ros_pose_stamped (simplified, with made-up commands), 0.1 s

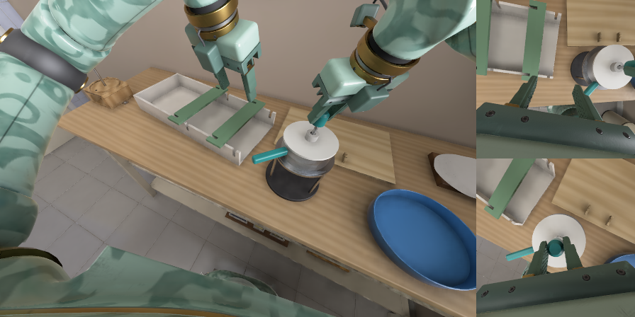R 472 -84 246, 30 16 -94, 46 -89 0, 27. L 475 97 280, 32 -16 -94, -44 -90 0, 64. Base. Camera 162 18 459, 59 15 -79, 24 -97 0
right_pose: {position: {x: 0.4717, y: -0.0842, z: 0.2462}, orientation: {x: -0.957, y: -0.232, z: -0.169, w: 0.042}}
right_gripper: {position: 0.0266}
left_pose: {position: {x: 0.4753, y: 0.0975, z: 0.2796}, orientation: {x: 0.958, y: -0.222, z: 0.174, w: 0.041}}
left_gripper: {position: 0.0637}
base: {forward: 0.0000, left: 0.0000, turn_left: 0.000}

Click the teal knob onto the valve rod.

right_pose: {position: {x: 0.4713, y: -0.0845, z: 0.2427}, orientation: {x: -0.957, y: -0.232, z: -0.169, w: 0.042}}
right_gripper: {position: 0.0167}
left_pose: {position: {x: 0.4752, y: 0.0973, z: 0.2794}, orientation: {x: 0.958, y: -0.222, z: 0.174, w: 0.041}}
base: {forward: 0.0001, left: 0.0002, turn_left: 0.000}
